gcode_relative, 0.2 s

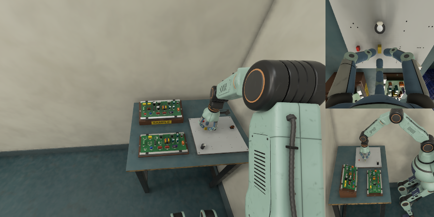R 498 -94 39, -1 0 -100, -87 50 1, 21, tips 0 -18 146, 16 10 146, -16 9 146. Base. Camera 55 204 685, 68 -5 -73, -7 -100 0

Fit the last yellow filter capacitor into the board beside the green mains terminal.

G91 G1 X-0.1 Y-1.2 Z-3.6 A0.0 B0.0 C0.0 S21.3
